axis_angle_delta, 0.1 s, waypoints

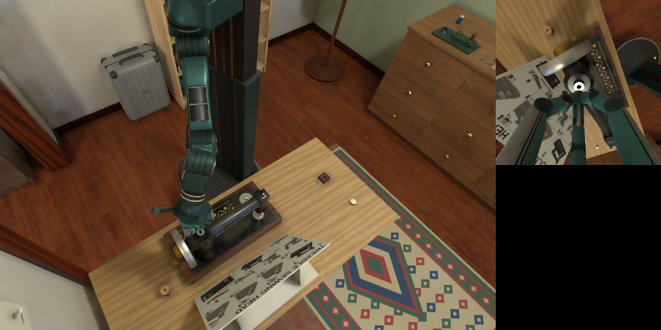R 484 386 305, 0 0 -100, -96 -28 0, 5, tips 0 -9 152, 10 6 154, -10 6 154. Base. Camera 650 681 1113, -44 -33 -84, -63 78 3

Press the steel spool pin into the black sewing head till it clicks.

position: -0.2 0.0 -1.9; rotation: 0.92 0.27 -0.29 0.4; gripper: 3.0; thumb: 0.0 2.6 -1.8; index: -3.3 -1.9 -2.9; middle: 3.3 -1.9 -2.9
base: 0.0 0.0 0.0
